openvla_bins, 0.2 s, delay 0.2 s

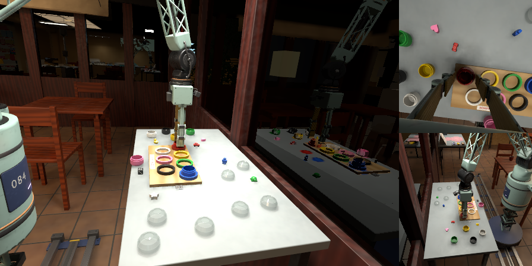R -92 24 995, -7 95 31, 22 32 -92, 68. Base. Camera 385, 7 -95 -31

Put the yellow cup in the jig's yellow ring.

124 117 147 128 128 128 99 128 128 128
